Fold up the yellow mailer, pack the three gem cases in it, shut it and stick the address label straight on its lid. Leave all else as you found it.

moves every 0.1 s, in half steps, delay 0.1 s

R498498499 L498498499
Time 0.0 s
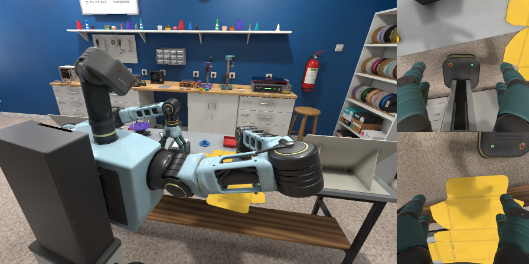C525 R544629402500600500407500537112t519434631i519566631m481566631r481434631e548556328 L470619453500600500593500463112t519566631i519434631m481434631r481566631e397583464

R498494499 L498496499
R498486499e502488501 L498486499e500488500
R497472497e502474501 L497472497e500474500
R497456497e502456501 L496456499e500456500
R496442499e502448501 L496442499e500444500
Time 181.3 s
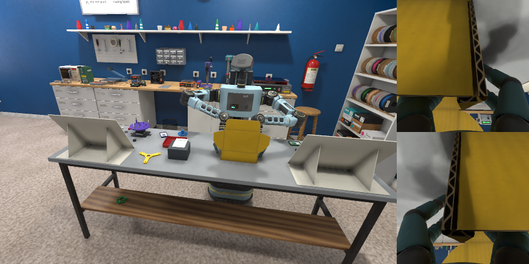C525 R539652506491582444599501485036t519474631i519526631m481526631r481474631e483584577 L590651498490582444599500483035t518526631i519474631m481474631r481526631e669612549

R500458503e501458498 L500456503e498458499
R499440502e501448498 L500440503e498446499
R499430502e500440500 L500432503e498440499
R500432500e501440498 L502432501e497440497
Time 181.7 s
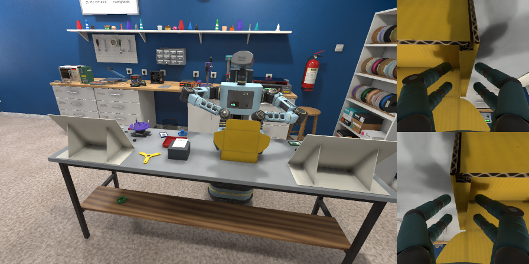C525 R539644507491582444599501485036t519474631i519526631m481526631r481474631e482577577 L590643498490582444599500483035t518526631i519474631m481474631r481526631e669604549

R502440501e501444498 L500440500e498444499
R502446501e503448497 L500444500e498446499
R500446503e501448498 L499446502e498446499
R500446503e501448498 L500446503e498448499
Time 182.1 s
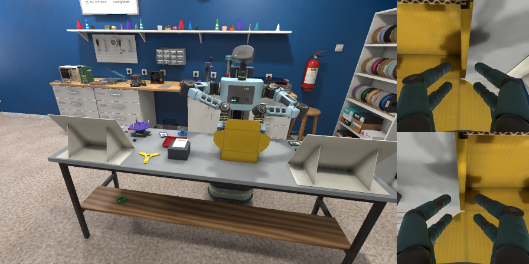C525 R539634506491582444599501485036t519474631i519526631m481526631r481474631e483567577 L590634498490582444599500483035t518526631i519474631m481474631r481526631e669595549

R500450503e501452498 L500450503e497452500
R500464503e504458495 L502462501e499456502
hold
hold
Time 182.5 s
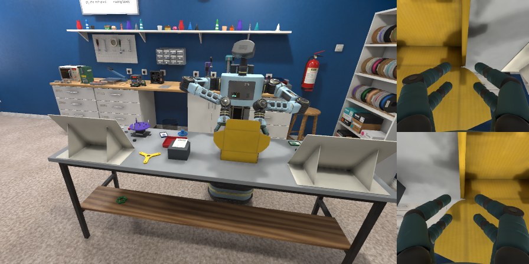C525 R539627507491582444599501485036t519474631i519526631m481526631r481474631e483560577 L590627498490582444599500483035t518526631i519474631m481474631r481526631e669587549

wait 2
L500498503
hold
R497496503t500496500i500504500m500504500r500496500 L503498505t500504500i500496500m500496500r500504500
R464494525506496502500t500484500i500516500m500516500r500485500 L540494524508498499500t500516500i500484500m500484500r500515500
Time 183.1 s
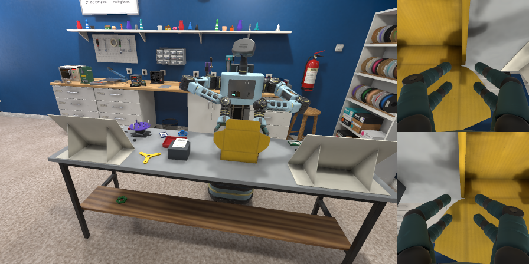C525 R539627507491582444599501485036t519474631i519527631m481526631r481474631e483560577 L590627498490582444599500483036t518526631i519474631m481474631r481526631e670587549

R419490553514490501500t500474500i500526500m500526500r500474500 L586490549518498497500t500526500i500474500m500474500r500526500
R382488580519484502500 L626486570527496496500
R364486593523480500500m500515500 L644484582529496495500r500515500
R360488598524480502500 L652488586532496495500
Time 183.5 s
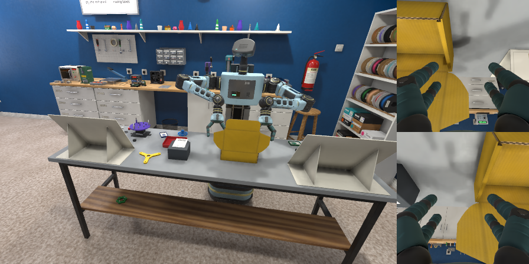C525 R524626516494587450600503492085t519449631i519550631m481550631r481450632e470559591 L607625508492588453599501485084t518551631i519451631m481450631r481550631e684584556

R358490597526480503500i500502500 L653492584532496495500
R360494595526480503500 L653498584532496495500
R360498595526480503500 L653502584532496495500
R358500597526480503500 L653510587533496494500
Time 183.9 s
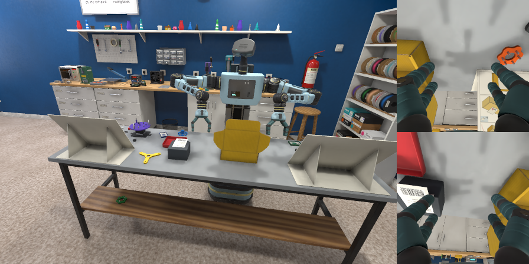C525 R500625532498593462600504504088t519448631i519552631m481552631r481448631e460563616 L631625522495595468599501487088t518552631i519448631m481448631r481552631e702576575

R358502597526480503500 L653514584533496494500
R358504597526480503500 L653524584533496494500
R358508597526482503500 L651530583532496495500
R358516597526482503500e510530580 L648538583532496495500e515442615
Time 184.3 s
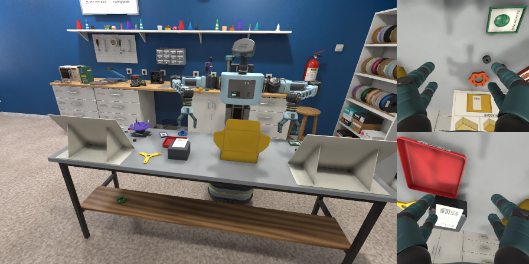C525 R477625547500597475599504516088t519448631i519552631m481552631r481448631e458568635 L656629536498599486599501489088t518552631i519448631m481448631r481552631e711564597

R360522595525482504500e511528566 L645540581529496495500e504450603
R361528593525480504500e511524550 L611530563524496496500
R361532593525480504500e510518539 L567518538
R360534595526480503500
